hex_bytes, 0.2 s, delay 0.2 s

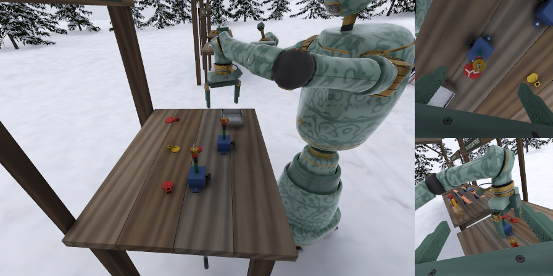R 191 156 837, -50 7 -86, -86 5 50, 110. L 49 311 709, -1 100 0, -95 -1 -30, 110. Base. Camera 546, -2 56 83, 100 4 0

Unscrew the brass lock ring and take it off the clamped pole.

8008008008008008000007EF7D095880180380CA3B800800800
